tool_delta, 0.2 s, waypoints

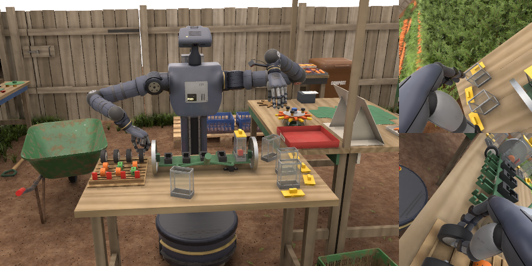R -300 684 1731, 1 100 0, 100 -1 6, 17, tips 15 31 124, 24 62 126, 6 63 125, -10 42 56, -22 42 51. L 332 435 1667, 0 100 0, -7 0 100, 96, tips 15 12 123, 21 -106 124, 4 -106 125, -13 -107 122, -28 -104 102. Base. Camera 750, 0 33 94, 100 1 0

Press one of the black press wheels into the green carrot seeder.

R500500500500500500485t503524492i498486495m499489495r500500500l501499501 L500500500 B500500500
